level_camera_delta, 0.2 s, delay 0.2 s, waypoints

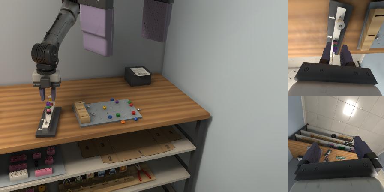R -12 82 342, 0 100 0, -62 0 -78, 94. L -338 500 977, 0 100 0, 99 0 15, 28. Base. Camera 610, 3 43 90, 100 -8 0

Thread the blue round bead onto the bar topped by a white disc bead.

R500500500 L571480511519494504500 B500500500
